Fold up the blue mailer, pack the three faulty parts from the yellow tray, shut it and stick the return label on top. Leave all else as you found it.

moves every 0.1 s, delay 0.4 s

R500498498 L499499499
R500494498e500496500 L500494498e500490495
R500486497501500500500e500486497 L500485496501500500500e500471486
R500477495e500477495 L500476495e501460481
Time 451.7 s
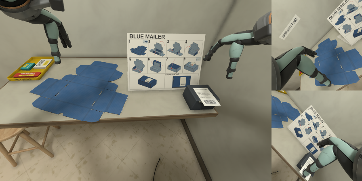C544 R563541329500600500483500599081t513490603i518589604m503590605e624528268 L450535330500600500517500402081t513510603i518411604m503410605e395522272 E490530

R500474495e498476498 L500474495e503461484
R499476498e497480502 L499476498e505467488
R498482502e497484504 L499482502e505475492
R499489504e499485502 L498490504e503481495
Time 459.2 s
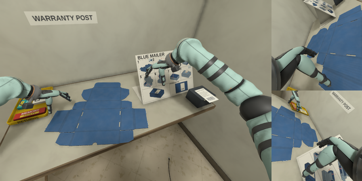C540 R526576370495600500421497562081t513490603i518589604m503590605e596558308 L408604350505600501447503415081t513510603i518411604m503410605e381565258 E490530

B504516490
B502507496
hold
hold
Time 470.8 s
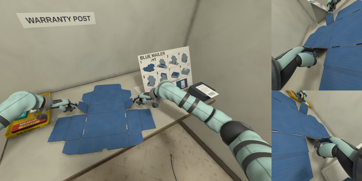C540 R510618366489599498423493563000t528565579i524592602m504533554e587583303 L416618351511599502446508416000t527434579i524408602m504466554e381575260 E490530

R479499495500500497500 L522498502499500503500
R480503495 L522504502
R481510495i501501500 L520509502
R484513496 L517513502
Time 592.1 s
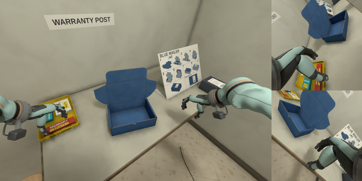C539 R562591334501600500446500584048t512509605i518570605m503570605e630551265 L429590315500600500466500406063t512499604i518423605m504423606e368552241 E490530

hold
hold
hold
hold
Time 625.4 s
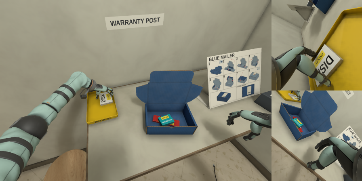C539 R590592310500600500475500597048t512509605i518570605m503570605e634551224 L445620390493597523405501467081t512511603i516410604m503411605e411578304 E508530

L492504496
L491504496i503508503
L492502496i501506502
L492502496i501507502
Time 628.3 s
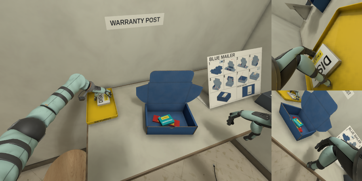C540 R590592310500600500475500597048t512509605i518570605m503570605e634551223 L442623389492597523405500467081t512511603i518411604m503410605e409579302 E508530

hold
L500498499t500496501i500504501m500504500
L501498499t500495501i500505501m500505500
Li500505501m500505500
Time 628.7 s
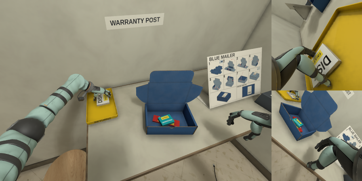C540 R590592310500600500475500597048t512509605i518570605m503570605e634551223 L441623389492597523405500467081t512511603i518411604m503410605e409579302 E508530

Lt500493500i500506500m500505500
Lt500494500i500505500m500505500
Lt500499500i500499500m500505500
Lt500494502i500503501m500501501
Lt500486502i500509502m500504501
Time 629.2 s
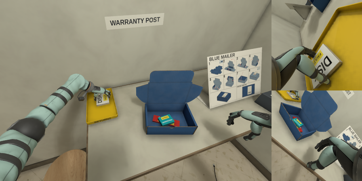C540 R590592310500600500475500597048t512509605i518570605m503570605e634551223 L441623389492597523405500467076t513505604i518417605m504416605e409579302 E508530

L500494499t500477501i500514501m500506500
L500490499t500477501i500514501m500508500
L500485499
L499480498
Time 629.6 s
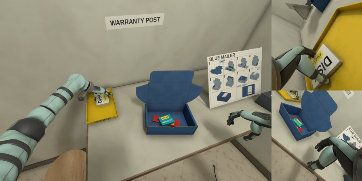C540 R590592310500600500475500597048t512509605i518570605m503570605e634551223 L441623389492597523405500467074t513504605i518418606m504417606e409579302 E508530

L499474498
L500473499
L500482499
hold
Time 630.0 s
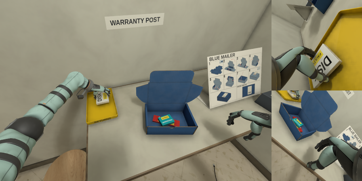C540 R590592310500600500475500597048t512509605i518570605m503570605e634551223 L441618388492597523405500467072t513503605i518418605m504417605e408577302 E508530

hold
hold
L503483494
L506470487500501500500
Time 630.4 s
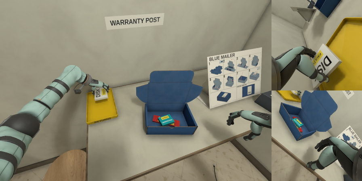C540 R590592310500600500475500597048t512509605i518570605m503570605e634551223 L441611389492597523405500467072t512502605i518418605m504417605e407574303 E508530

L511471477500502500500
L517477468500502500500
L523485463500502500500
L527490460499503499500
L531495460499504499500
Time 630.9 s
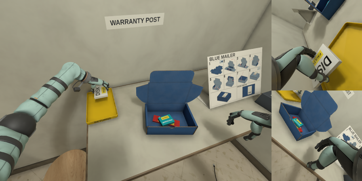C540 R590592310500600500475500597048t512509605i518570605m503570605e634551223 L444602383492597523405500469072t512502605i518418605m504417605e402571300 E508530

L534498461499504500500
L535498462499504500500
L535498462499504499500
L536499463499504499500
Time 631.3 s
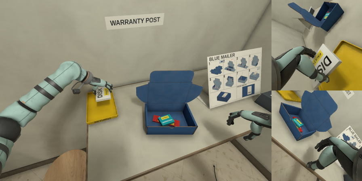C540 R590592310500600500475500597048t512509605i518570605m503570605e634551223 L456598367493597524404500472072t512502605i518418605m504417605e395572295 E508530

L537499465500504499500
L540499470500505499500
L543499476499505500500t502480501i499514502
L546498484499505500500
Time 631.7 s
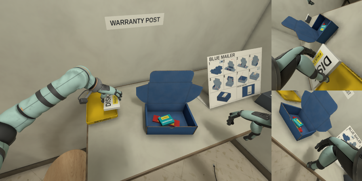C540 R590592310500600500475500597048t512509605i518570605m503570605e634551223 L472597351494597524402499478072t512502605i518418605m504417605e395573295 E508530

L548498490500505499500
L549498494500506499500
L549498497500506499500
L549498499500505499500
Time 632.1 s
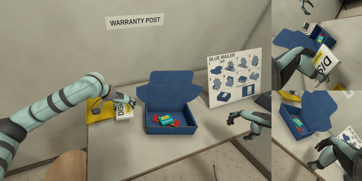C540 R590592310500600500475500597048t512509605i518570605m503570605e634551224 L491598341496597524401499485072t513503605i518418606m504417605e405574302 E508530

L548499500500505500500t499479501
L546503502501505500500
L543509505501505499500e543508501
L533517506
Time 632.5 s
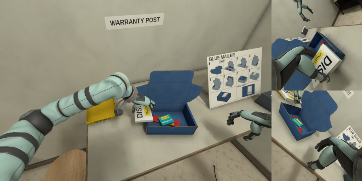C540 R590592310500600500475500597048t512509605i518570605m503570605e634551223 L510598339498597524400500492072t514503605i517418606m503417605e424574309 E508530

L522524506500502499500
L512526504
L504526502501501499500
L499521500
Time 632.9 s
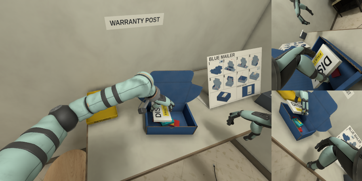C540 R590592310500600500475500597048t512509605i518570605m503570605e633551223 L531601341499597524400499499072t513503605i517418606m503417605e442576311 E508530

L498515499
L499506499
L499501499
hold
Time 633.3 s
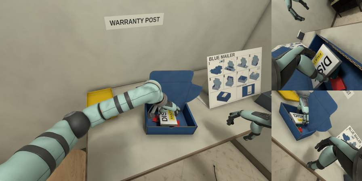C540 R590592310500600500475500597048t512509605i518570605m503570605e633551223 L536613343500597524400500501072t513503605i517418606m503417605e445582308 E508530

hold
hold
hold
L498497499
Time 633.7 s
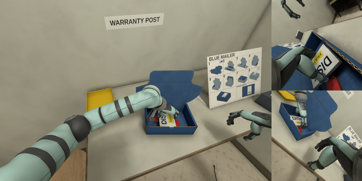C540 R590592310500600500475500597048t512509605i518570605m503570605e633551223 L536616343500597524400500501072t513503605i517418606m503417605e445583307 E508530

hold
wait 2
Lt500490501i500507501m500504500
Lt501500500i500501500m500501500
L499497499t500501500i500499500m500499500
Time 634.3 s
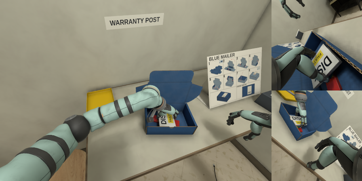C540 R590592310500600500475500597048t512509605i518570605m503570605e633551223 L535616343500597524400500501074t513504604i518418606m503417605e445583307 E508530

Lt500501500i500498500m500498500
Lt499501500i500498500m500497500
Lt500501500i500498500m500497500
Lt500505499i500496499m500495500
Lt500504499
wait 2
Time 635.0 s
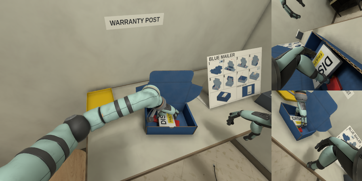C540 R590592310500600500475500597048t512509605i518570605m503570605e633551223 L536616343500597524400500501079t513506604i518415605m503415605e445583307 E508530

Li500499500
hold
hold
hold
hold
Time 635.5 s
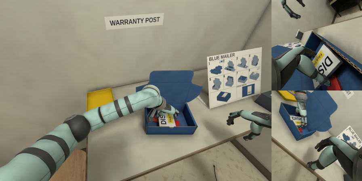C540 R590592310500600500475500597048t512509605i518570605m503570605e633551223 L536616343500597524400500501081t513510603i518411604m503411605e445583308 E508530

hold
L499496499
L499492499
L499486499
L499479499
L499471499
L499464499
L498469499
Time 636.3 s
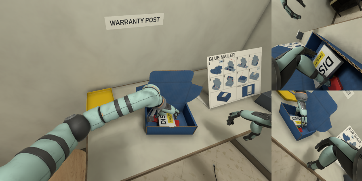C540 R590592310500600500475500597048t512509605i518570605m503570605e633551223 L536614343500597524400500501081t513510603i518411604m503411605e445581308 E508530

L498484499
hold
L499499500
hold
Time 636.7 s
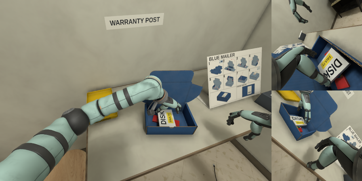C540 R590592310500600500475500597048t512509605i518570605m503570605e633551223 L535600343500597524400500501081t513510603i518411604m503411605e445574311 E508530

hold
hold
hold
hold
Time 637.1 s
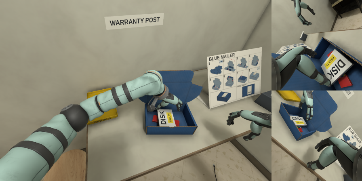C540 R590592310500600500475500597048t512509605i518570605m503570605e633551223 L535599343500597524400500501081t513510603i518411604m503411605e445574311 E508530

L499498499
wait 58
E499500
E482500
E452500
E419500
E397500
E392500
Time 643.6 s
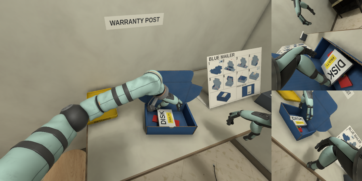C540 R589592311500600500473500596048t512509605i518570605m503570605e633551226 L534599343500597524400500500081t513510603i518411604m503411605e444574310 E507530

E407500
E438500
hold
hold
